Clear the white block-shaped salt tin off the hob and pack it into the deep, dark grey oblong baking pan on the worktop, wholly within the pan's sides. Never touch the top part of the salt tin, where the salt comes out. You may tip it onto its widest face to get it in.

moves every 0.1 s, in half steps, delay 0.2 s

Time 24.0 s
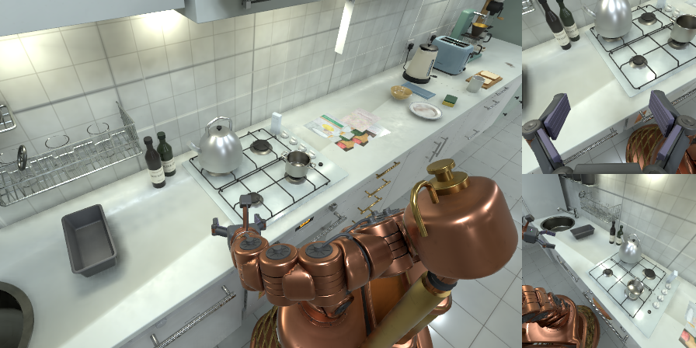C544 R496661370479550584598506520096e567619325

hold
R500502512
R499504528502502500500
R501508554
R502510578504502500496
R503512598504502502500
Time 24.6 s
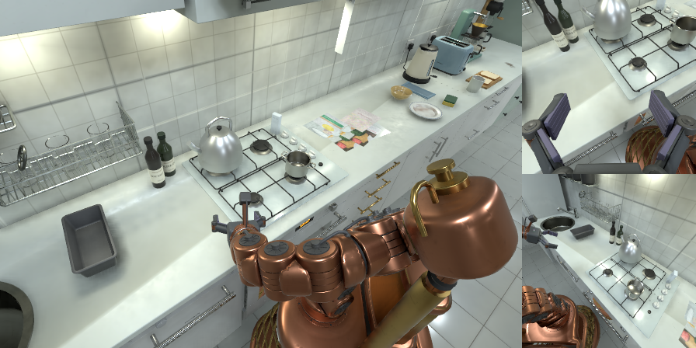C544 R496662376481550585598505519096e566619327

R507516608506502500496
R509516612
R513518612506498500497
R517516610
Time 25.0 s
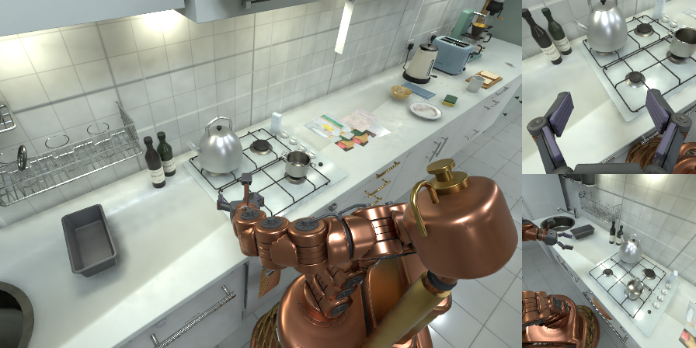C544 R497665399482547586598505518089e565620336

R517516606506498500500
R519514605506496500497e499506534
R521514599504494502500e509500550
R524514595504492502497e514498560
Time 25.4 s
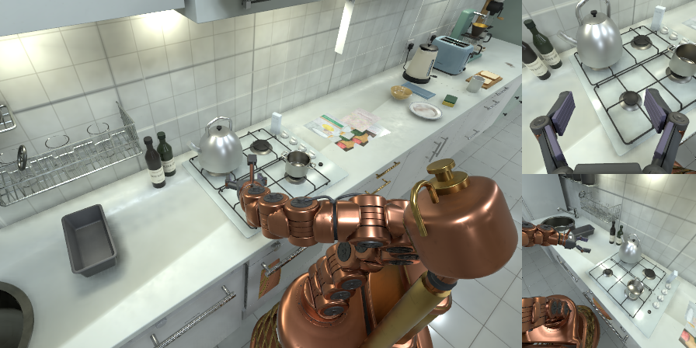C544 R501669422481543588598504519084e564621343

R520512583504492500500e509500548
R520510575504494500500e497504526
R518512570502492500497e488508514
R520512571502492500500e482508512
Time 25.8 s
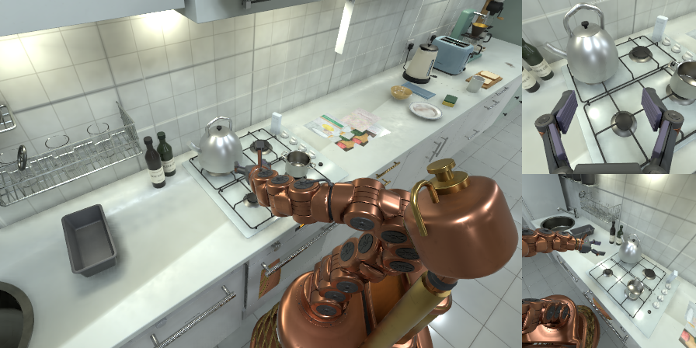C544 R506671440477541588597504523081e565621353

R522512571502492500500e472508509
R522512569502492500497
R520512561502490502500
R521510553500490500500
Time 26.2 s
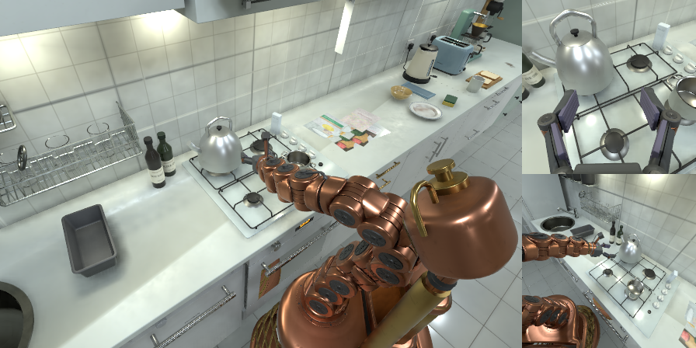C544 R510674455473540588596503528075e559623356

R521510549500492500500e420534500
R521508551500492502497e416540512
R521508557502490500500e431536538
R526512567502488500500e462518567
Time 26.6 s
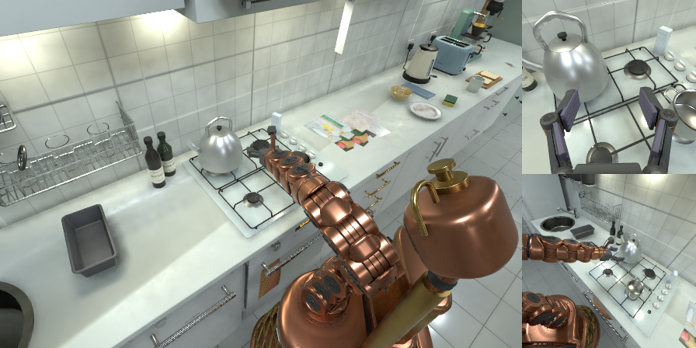C544 R514676466469540586594503533072e543629356

R528514571502486500500e488504586
R532514575502486500500e511492598
R536514579502484500500e539484607
R540518585500482500495e563482620
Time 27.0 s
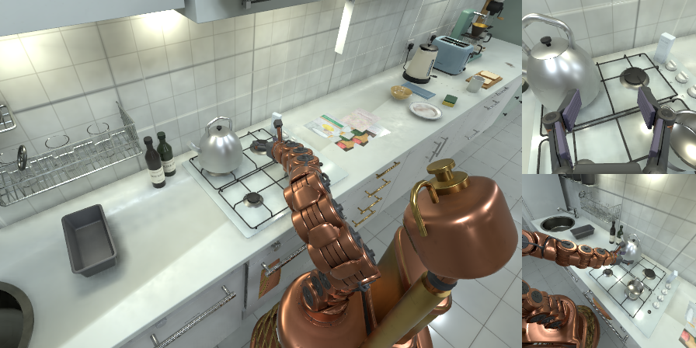C544 R520679480462540583591502541072e540630373

R546520595502482500500e567492628
R549520599502480500494
R553526599500478500500
R553526597500476500500
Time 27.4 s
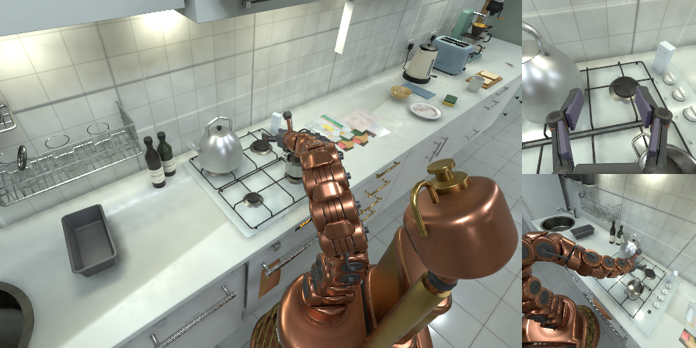C544 R529683500452540578585501552066e552628399

R556528595502476500500
R558530592502478500500
R556532587502480500500
R552532583500480500500
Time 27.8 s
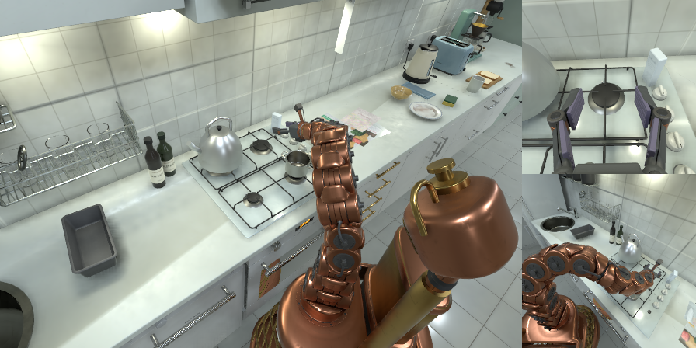C544 R540690520440542568575501566066e566635425

R552532579500480500500
R548532573502480500500
R546532567502484498500
R542532561502486498500
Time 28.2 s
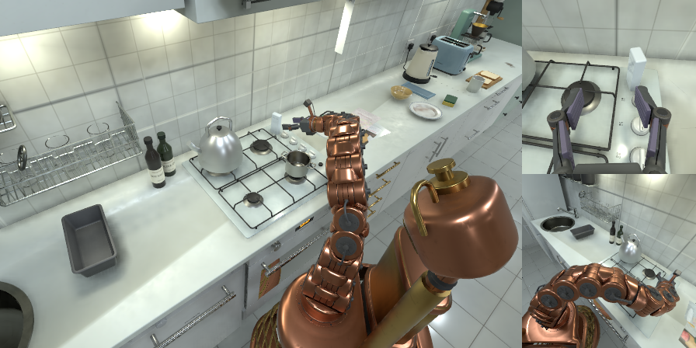C544 R551696537431543558565501576066e584646446

R537528551502488500500
R527522539500490502500
R515514522
R508508510
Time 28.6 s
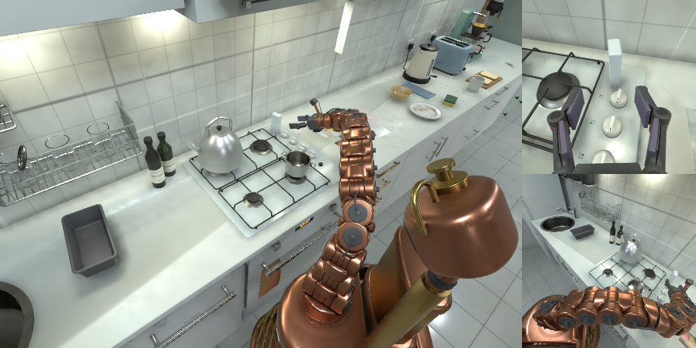C544 R559703548426544550557501582066e599658458

R502498502502500500500
R500498500
hold
hold
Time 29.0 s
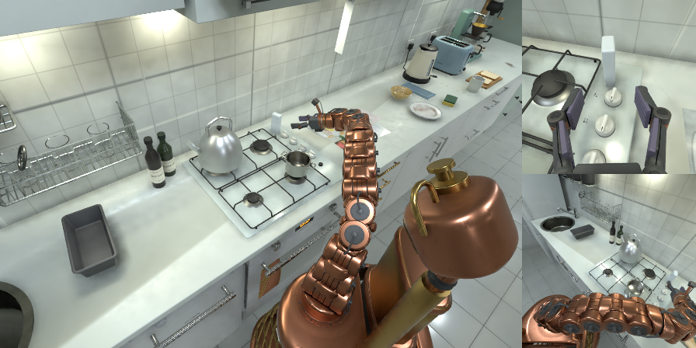C544 R559703549426544551557500582066e600660459

hold
R498498500
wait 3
R492508506
R482518514500500500497
R463532523
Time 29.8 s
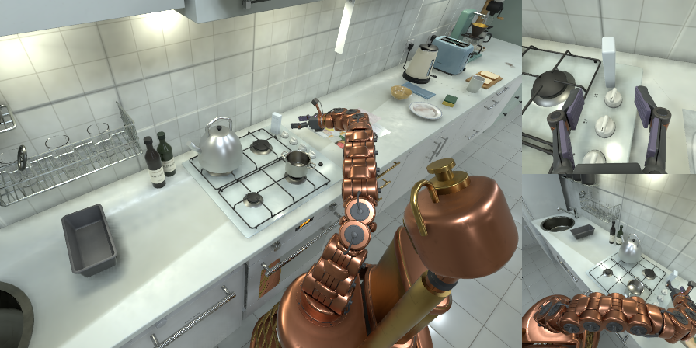C544 R559704549426544551557500582066e600660460

R451544533500498500487
R441554538
R437552542502500500488
R443540537
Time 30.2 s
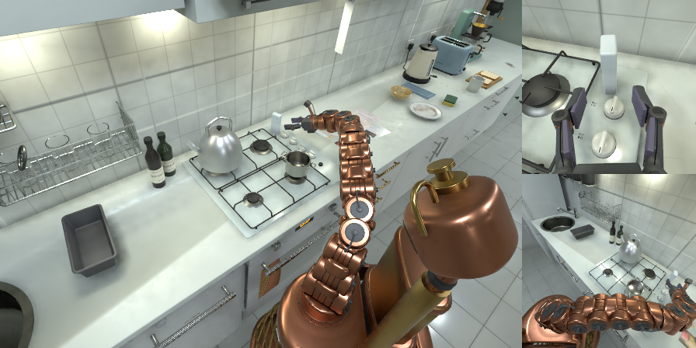C544 R549712556425544550555501583053e596669467

R457530529
R471518519
R480512513
R490504506
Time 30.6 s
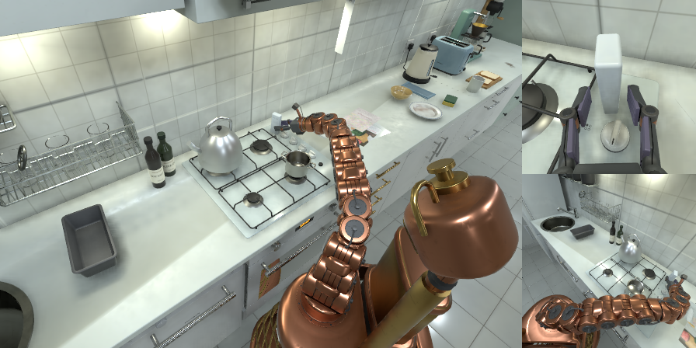C544 R539719562425544550555500583047e592678473

R496502502
hold
R502500500500500500460
R500500500500500500460
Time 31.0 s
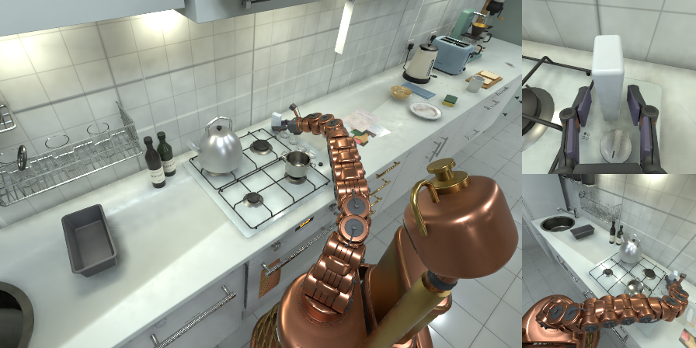C544 R538720563425544550556500583047e591679473

R500500500500500500460
R500500498500500500460
hold
hold
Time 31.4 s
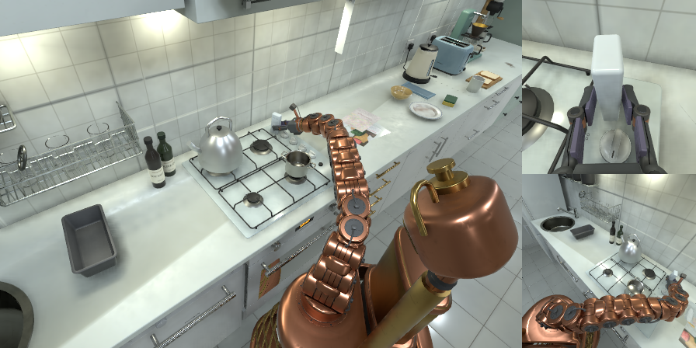C544 R538720563425544550556500583025e591679473

hold
hold
R498494500
R498484500
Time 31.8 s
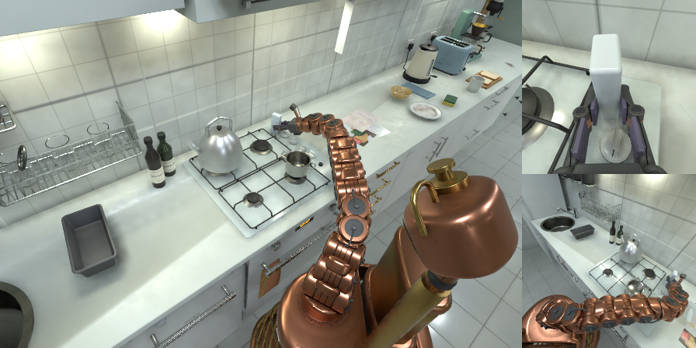C544 R538720563425544550556500583024e591679473

R500466500
R502448500
R500440500
R500440500
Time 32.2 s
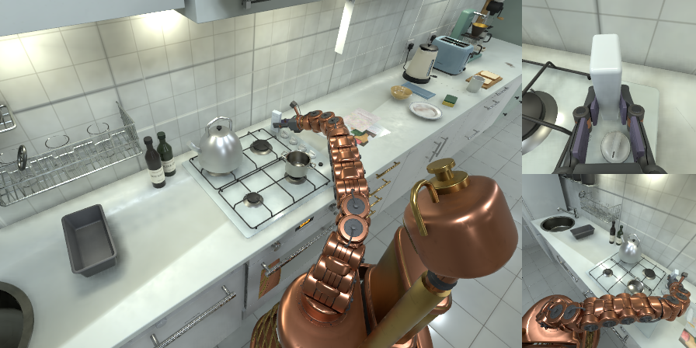C544 R538713563425544550556500583023e591675473

R500450500
R498466498
R500482500
hold
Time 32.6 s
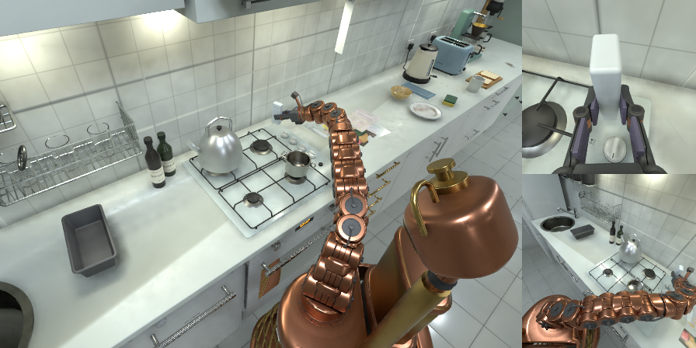C544 R538702563426544550556500583023e590670472

hold
hold
hold
R498490484500498500500
R497480464
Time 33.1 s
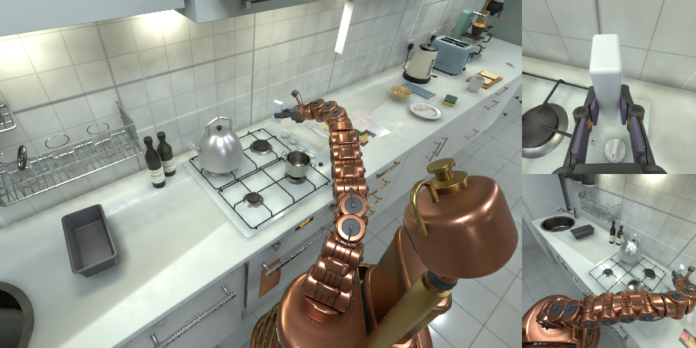C544 R538702563425544550556500583023e591670472

R494468440498496498500e487444456
R490462424496492496500
R484458414498490494500
R482456408498488492500
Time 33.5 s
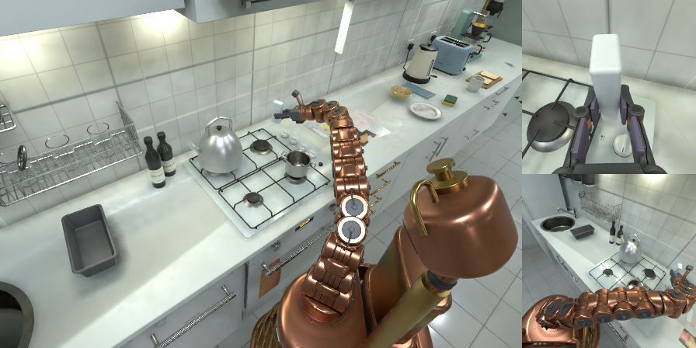C544 R537698554425545548554500584023e587659463

R479454403502484490500
R473452399506480486500
R469450399510478484500
R465452397512476484500
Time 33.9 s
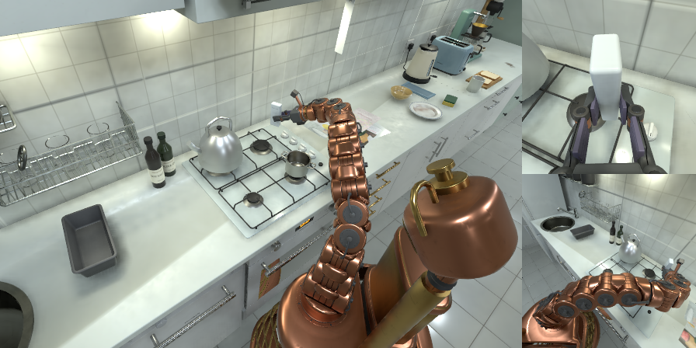C544 R534689535424548543547495588023e578643447

R461452399514474484500
R457454401516472482500
R453456403516472482500
R449458403518472484500
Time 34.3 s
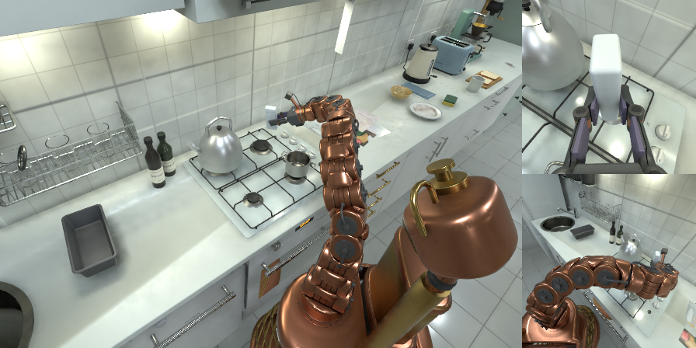C544 R526679513423553536531481593023e567631431

R442460404518470484500
R436462408520468483500
R434466412520468483500
R430470412520468485500
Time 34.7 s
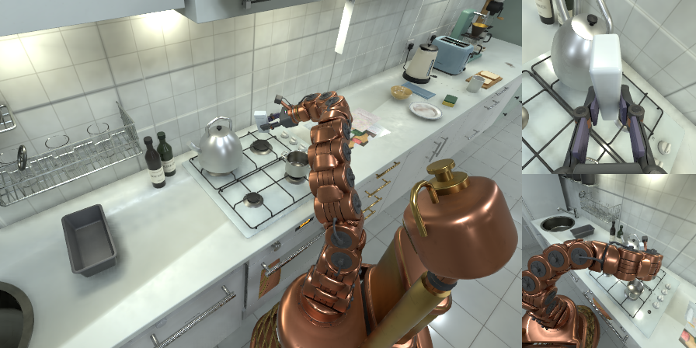C544 R515670493423557529509465593023e556625415

R426472418520468487500
R422476424522468487500
R418480426522468487500
R416482428522470487500
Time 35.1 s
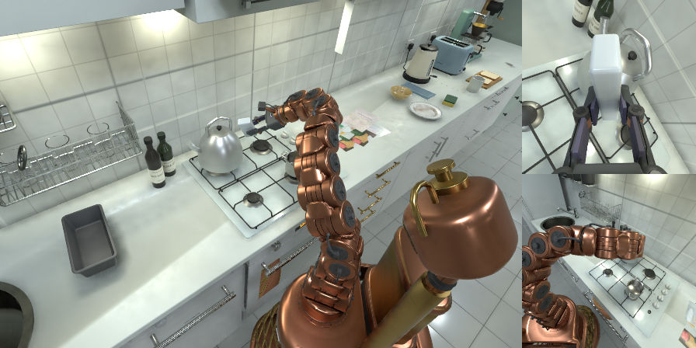C544 R501664476424562522485451586023e544622402

R416488434522470489500
R414492436522470489500
R412496440522470489500
R407498444522470491500
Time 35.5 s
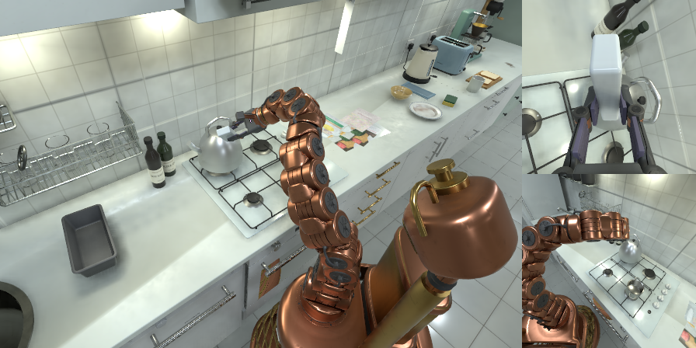C544 R482661461427566516462440570023e533622391

R405502446522468491500
R403506447524468491500
R403512449524470493500
R401516451524470495500
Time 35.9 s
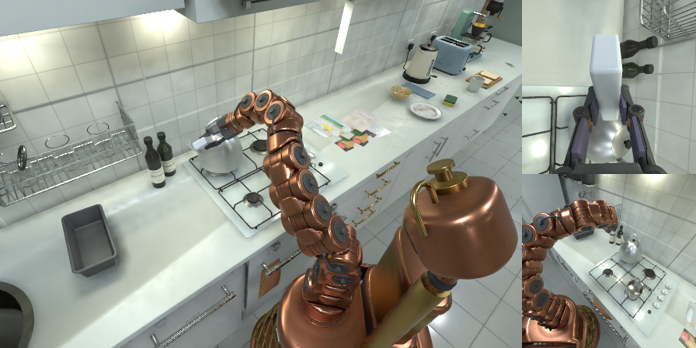C544 R463661449429570512443434548023e523625385

R399520453522470495500
R399524453522470495500
R399526453524472495500
R401530455522472495500
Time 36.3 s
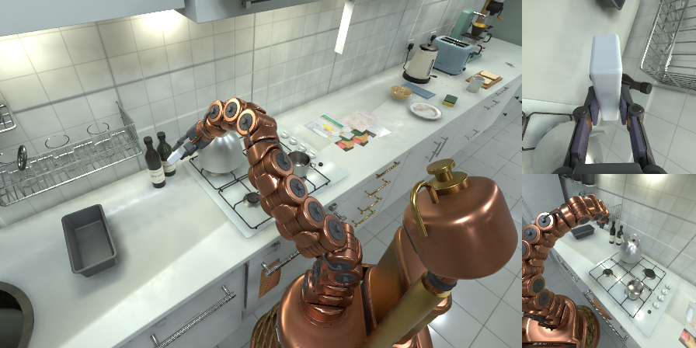C544 R438666437432573508429432519023e514630384

R411532460520474497500
R423530466516478498500
R429528466514482500500
R439528470512484500500
